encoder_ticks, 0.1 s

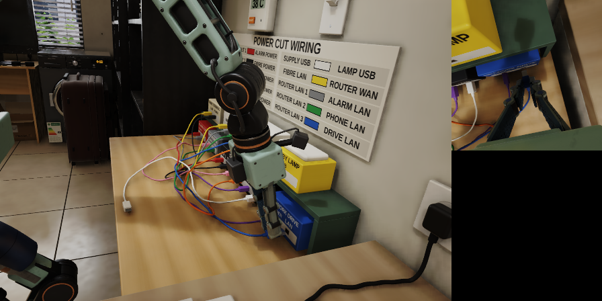R joints 25 44 0 97 19 23 -41, 595 -224 786, 32 -1 -95, 0 -100 1, 15. Torso joints 289. Camera 307 -653 1129, 36 86 -36, 93 -36 8
2337,2548,2053,3146,2260,2312,1578,15,289

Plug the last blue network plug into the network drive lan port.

2336,2548,2052,3146,2260,2312,1579,0,289
